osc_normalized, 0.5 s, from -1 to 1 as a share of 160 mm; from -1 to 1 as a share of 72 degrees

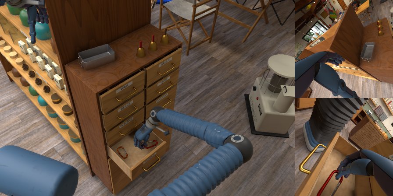R 626 -282 97, 3 -5 -100, -50 86 -6, 6, tips 15 31 144, 23 53 142, 6 52 143, -11 47 137. L 622 118 846, 0 0 -100, -100 0 0, 116, tips 15 27 139, 23 -111 142, 6 -111 142, -10 -112 137. Camera -230 -296 1402, 69 1 -73, 3 -100 2

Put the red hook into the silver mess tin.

[-0.002, -0.007, 0.113, 0.000, 0.000, 0.000, 1.00, 0.000, 0.000, 0.000, 0.000, 0.000, 0.000, 0.000, 0.000, 0.000, 0.000, 0.000, 0.000, 0.002, -0.002, -0.001, 0.000, 0.000, 0.000, -1.00, 0.000, 0.000, 0.000, 0.000, 0.000, 0.000, 0.000, 0.000, 0.000, 0.000, 0.000, 0.000]
